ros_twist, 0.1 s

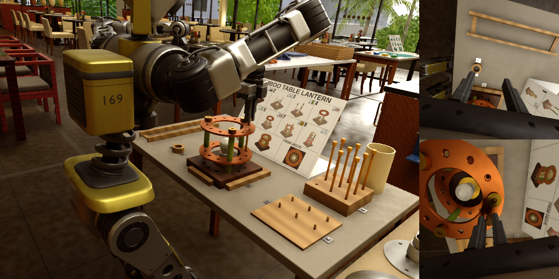R 424 -23 959, 2 0 -100, 98 20 2, 12. L 346 300 1002, 1 0 -100, 100 1 1, 51. Base. Camera -325 -745 1297, 58 72 -38, 79 -61 7

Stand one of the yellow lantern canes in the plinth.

right_twist: {linear: {x: -0.001, y: 0.000, z: -0.031}, angular: {x: 0.00, y: 0.00, z: 0.00}}
right_gripper: {position: 0.000}
left_twist: {linear: {x: 0.000, y: 0.000, z: 0.000}, angular: {x: 0.00, y: 0.00, z: 0.00}}
left_gripper: {position: 0.051}
cmd_vel: {linear: {x: 0.000, y: 0.000}, angular: {z: 0.00}}
